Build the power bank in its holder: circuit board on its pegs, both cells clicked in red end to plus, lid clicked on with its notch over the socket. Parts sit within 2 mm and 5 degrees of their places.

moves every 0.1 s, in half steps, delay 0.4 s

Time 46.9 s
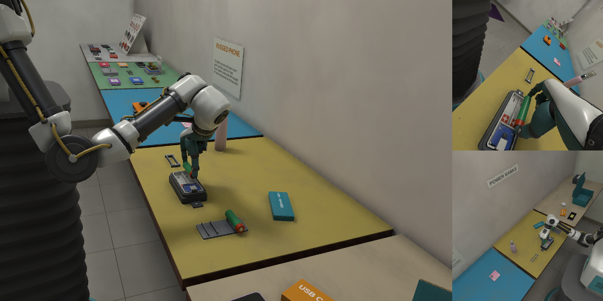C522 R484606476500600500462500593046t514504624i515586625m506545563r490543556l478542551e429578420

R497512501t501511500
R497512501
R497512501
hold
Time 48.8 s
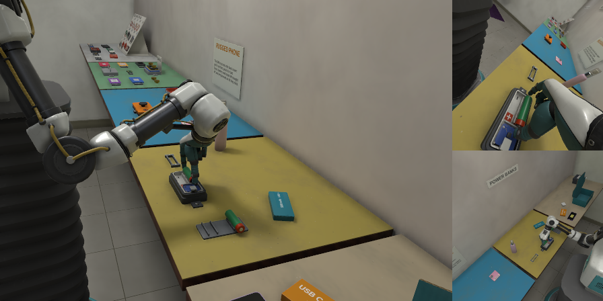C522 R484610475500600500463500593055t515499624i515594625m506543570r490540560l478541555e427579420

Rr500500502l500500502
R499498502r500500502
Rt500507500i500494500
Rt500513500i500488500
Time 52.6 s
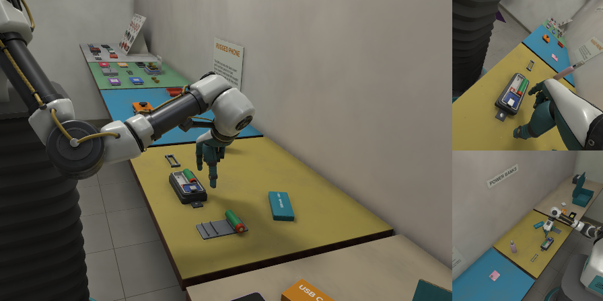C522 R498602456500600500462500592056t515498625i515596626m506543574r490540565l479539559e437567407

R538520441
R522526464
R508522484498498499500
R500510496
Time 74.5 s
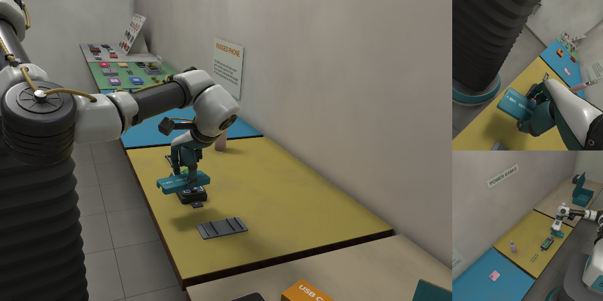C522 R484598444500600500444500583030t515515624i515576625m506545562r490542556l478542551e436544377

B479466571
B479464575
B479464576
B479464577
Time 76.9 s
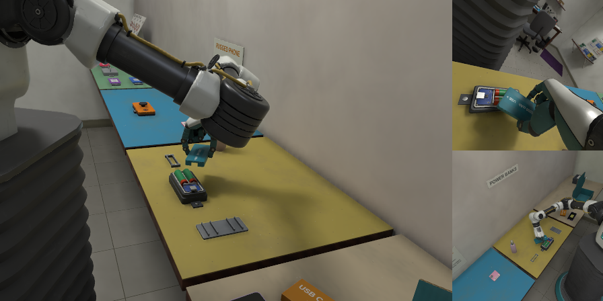C522 R490598484500600500401500514030t515515624i515576625m506545562r490542556l478542551e508544405

R476516453498448499500
R479518456498452499500
R485522468500464500500
R488520479500476500500
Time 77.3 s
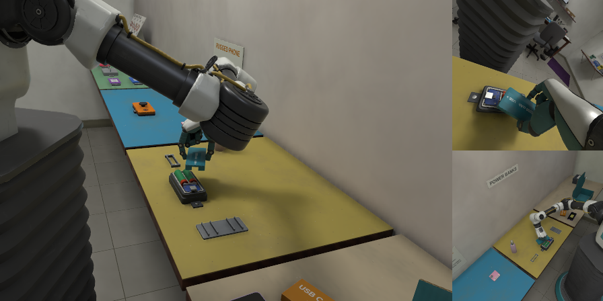C522 R488600478500600501400500494030t515515624i515576625m506545562r490542556l478542551e507546405

R494512490
hold
R499498502498500499500t500512498r500501500
hold
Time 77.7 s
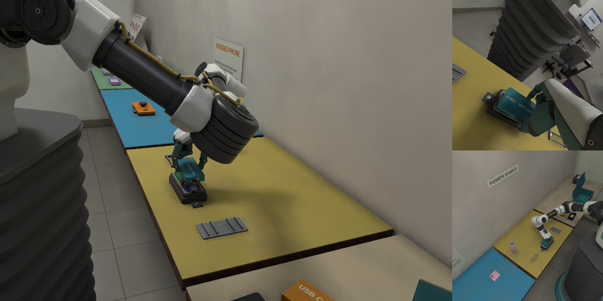C522 R484604471500600501407500464030t515515624i515576625m506545562r490542556l478542551e503552404

hold
hold
R497502501500498500500
R496506503
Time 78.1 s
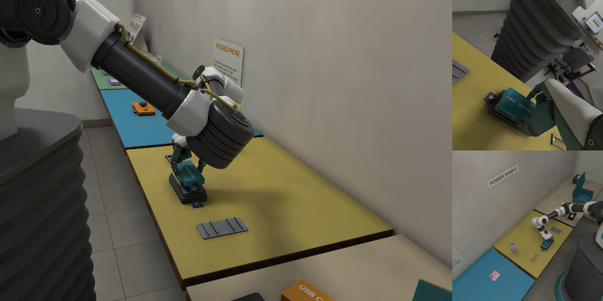C522 R484605470500600500408500462030t515515624i515576625m506545562r490543556l478542551e502554404

R496510503
R497512501500500500500
R498516499
R498516499
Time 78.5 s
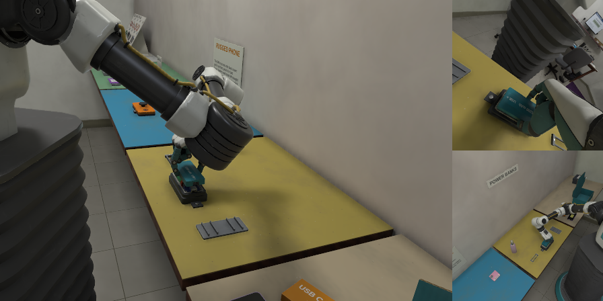C522 R484606470500600500408500461030t514515624i515576625m506545562r490543556l478542551e501555405

R496508498500510500500
R496502498500518500500
R496502498500522500500
R495502497500522500500
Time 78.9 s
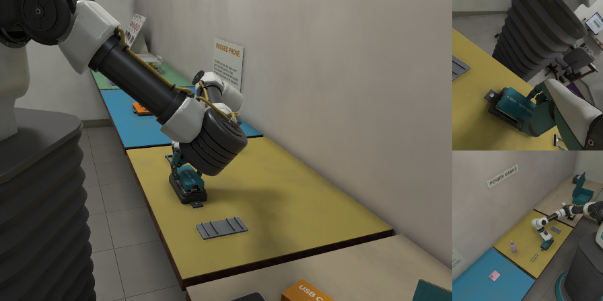C522 R484609470500600500408500461030t514516624i515576625m506545562r490543556l478542551e499558405

R495500497500518500500t504513499
R496498498500514500500
R496498500t506513499i500489498
hold
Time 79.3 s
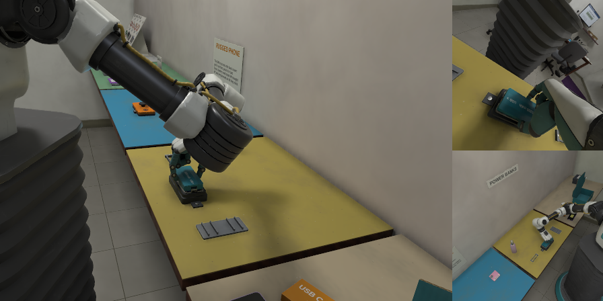C522 R483610470500600500404500472030t512515624i516576625m506545562r490543556l478542551e501555403

Rt508513499i500490498
hold
hold
Rt505507500i500495500
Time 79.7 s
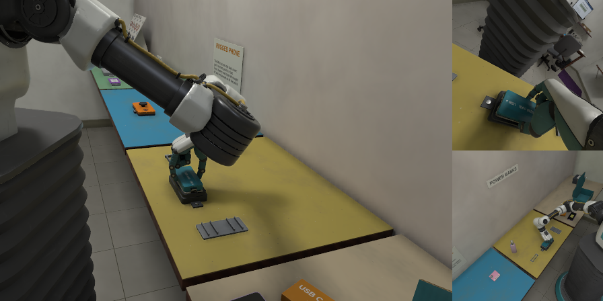C522 R483610469500600500402500479030t510514624i516574625m506545562r490543556l478542551e504551400

Rt499500500i500500501
Rt500498500i500502500
Rt500496500i500504500
Rt502495500i500507499m500499503r500499502l500499501
Rt504496500i499507500m500499507r500500504l501498505
Rt504500500m500498507r500499504l500499503
Rm500499507r500497504l501499505
R499488502m500500505r500498504l501499504
R499470502t501501500m500501504r500499505
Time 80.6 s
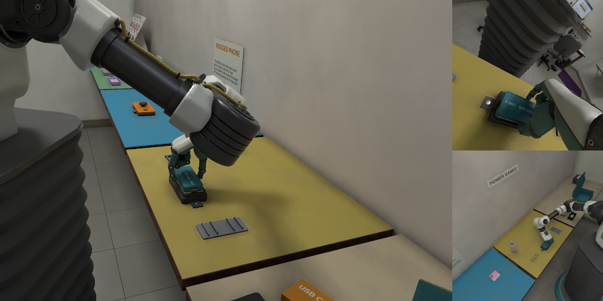C522 R483610469500600500402500480037t510510624i516579625m506545563r490543556l478542551e503551400

R501466503l500499502
R501480503l500500502
R501492503r500500501
hold
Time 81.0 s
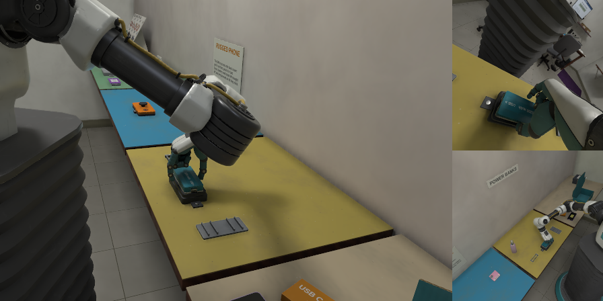C522 R483609469500600500402500480038t514509624i515583625m506543572r490540562l478540557e504550400

hold
hold
Rt500512500i500488500
hold
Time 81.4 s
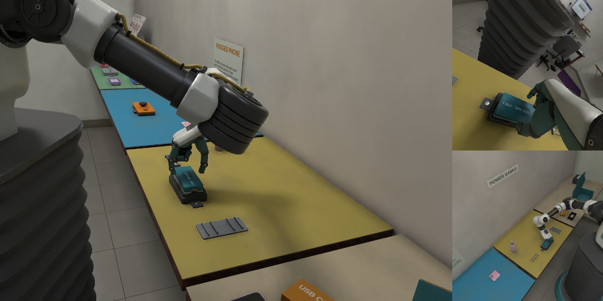C522 R483605470500600500402500480039t515510624i515584625m506544574r490540566l478539560e507546400

Rt500511500i500488500
Rt500509500
Ri500494500
Rt501501500i501495499l501500499
Rt500502500i500497500l501500500
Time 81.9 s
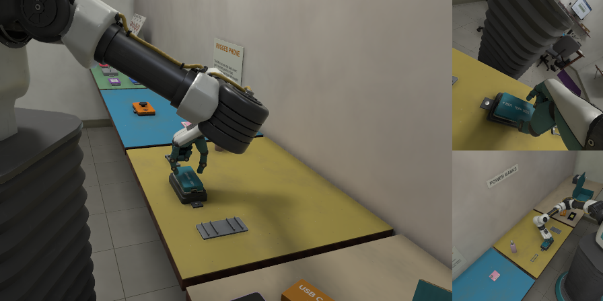C522 R484605470500600500402500480026t515518624i515575626m506544574r490540566l478539560e507545400

Ri500497499
Rt500507499i500493499m500500498r500500498l500500498
Rt500501500i500498500m499500500r500500501l500499500
R497500501i499503501m500500501r500500501l500500501
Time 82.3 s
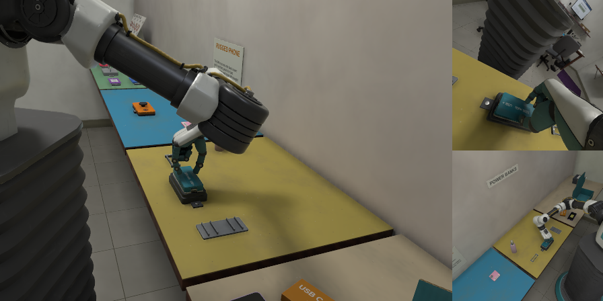C522 R484605470500600500402500480014t515526624i515567625m506544574r490540566l479539560e507545400

R497504501r500500501l500500501
R497508501
R497514501i500501500
R500518500
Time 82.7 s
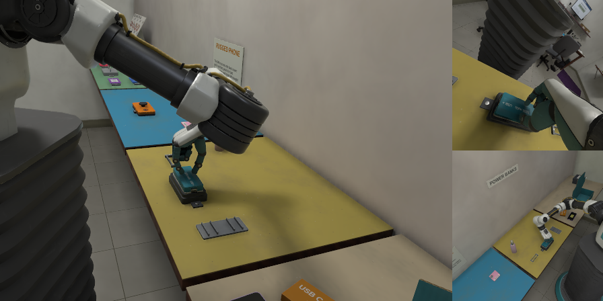C522 R484605470500600500402500480008t515530624i516562625m506544573r490540565l479539559e507545400

R500526500
R500530500
hold
Rt500503500i500499500m500500499
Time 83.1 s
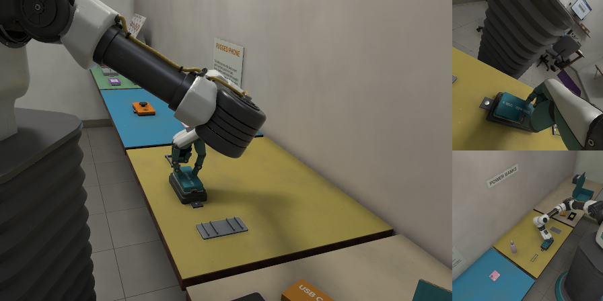C522 R483606470500600500402500480012t515527624i515565625m507544575r490540566l478539560e506548401

Rt500508499i501495499m500500497r500500498l501500498
Rt501512498i502491498r500500497
R503524499m500500497r500500497l501500497
R503504499m500500497r500500497
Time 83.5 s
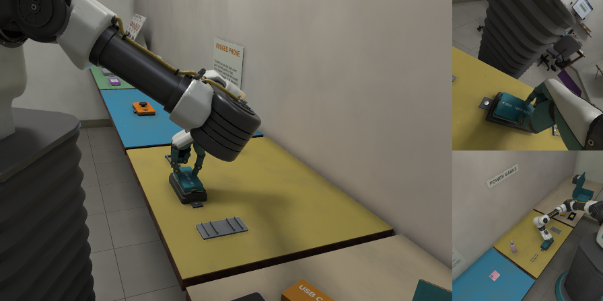C522 R483607470500600500402500479013t515526624i515564625m507544575r490540566l478539560e505549401

R501476498i501493498l500500498
R496440500t500502499i499502500m500500499r500500499l501500500
R496412500t499490501i498512502m500500502r500500502l500500502
R494418499t499484502i498517503
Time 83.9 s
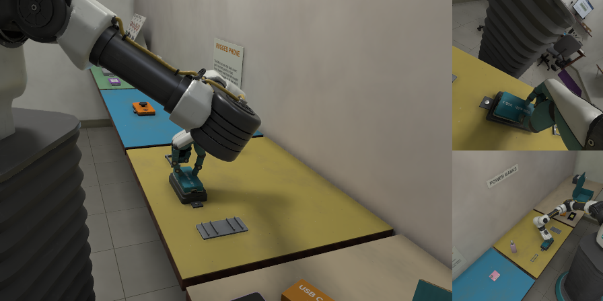C522 R484607470501600500402501480008t515529624i517560624m507544571r490540563l479539557e505549401

R496440500t500486502i499514502r500500502
R497468501m499500502r500500502l500500502
hold
Rt500499500m500500502
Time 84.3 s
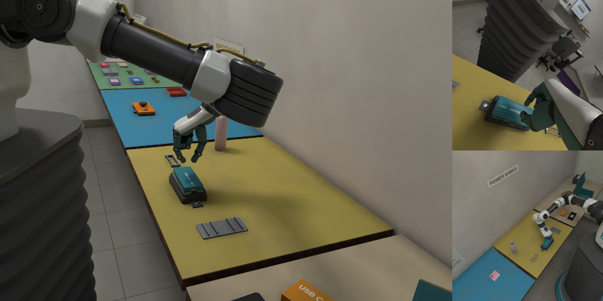C522 R484595470500600500402500480008t515530623i516564624m507544571r490540563l479539557e512534401

hold
Rm500500501
hold
hold
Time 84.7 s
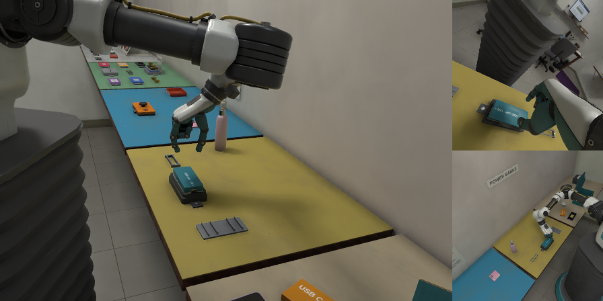C522 R483589470500600500402500480024t515519625i515574625m506544573r490540565l479539559e515519403

hold
hold
hold
hold
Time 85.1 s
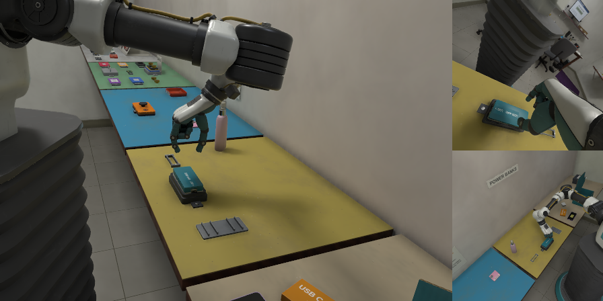C522 R483589470500600500402500480024t515519624i515574625m506544574r490540566l479539559e515520403

hold
hold
hold
hold
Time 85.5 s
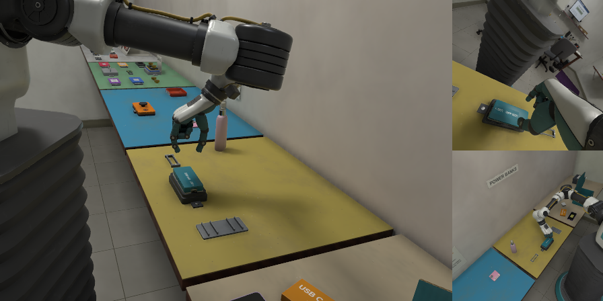C522 R483589470500600500402500480024t515519624i515574625m506544574r490540566l479539559e515520403

done
